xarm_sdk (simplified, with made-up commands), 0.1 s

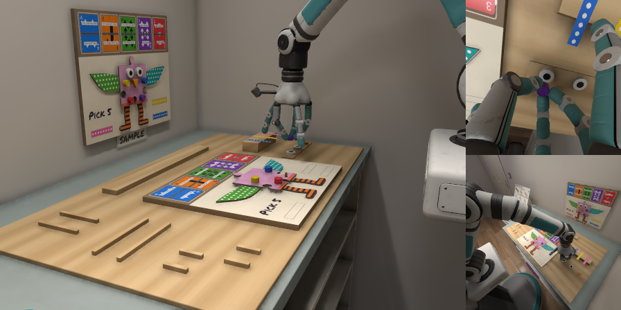R 518 -266 72, 0 -1 -100, -62 -78 1, 14, tips 0 -15 147, 89 -29 146, 9 12 146, -9 12 147, -95 -31 143. Base. Camera 174 867 336, 40 -88 -27, -91 -42 0
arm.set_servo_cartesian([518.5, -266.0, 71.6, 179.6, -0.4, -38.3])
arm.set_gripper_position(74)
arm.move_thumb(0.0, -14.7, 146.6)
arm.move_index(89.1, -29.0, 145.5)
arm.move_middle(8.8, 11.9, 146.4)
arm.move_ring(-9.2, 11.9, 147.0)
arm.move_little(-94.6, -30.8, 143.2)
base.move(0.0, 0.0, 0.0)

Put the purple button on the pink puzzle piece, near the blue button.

arm.set_servo_cartesian([502.8, -210.9, 71.8, 179.9, 0.1, -32.8])
arm.set_gripper_position(3)
arm.move_thumb(0.0, -7.9, 143.2)
arm.move_index(89.7, -29.2, 145.0)
arm.move_middle(5.3, 7.4, 143.5)
arm.move_ring(-5.2, 6.7, 143.8)
arm.move_little(-94.9, -30.9, 143.0)
base.move(0.0, -0.1, 0.0)
